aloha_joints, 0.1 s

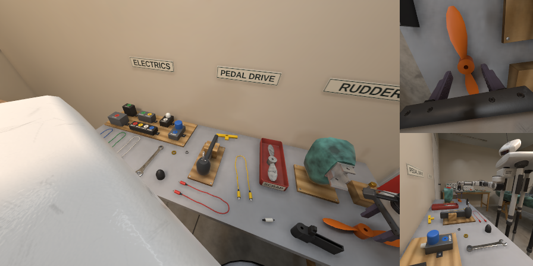R joints 72 93 -92 91 -88 89 -97, 734 -250 64, -1 -1 -100, 90 43 -1, 62. Torso joints 600. Base. Camera 233 57 602, 57 51 -64, 67 -74 0
[1.257, 1.617, -1.601, 1.586, -1.527, 1.551, -1.691, 0.56, 0.600, 0.000, 0.000, 0.000]

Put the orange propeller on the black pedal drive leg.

[1.258, 1.609, -1.609, 1.590, -1.536, 1.542, -1.688, 0.56, 0.600, 0.000, 0.000, 0.000]
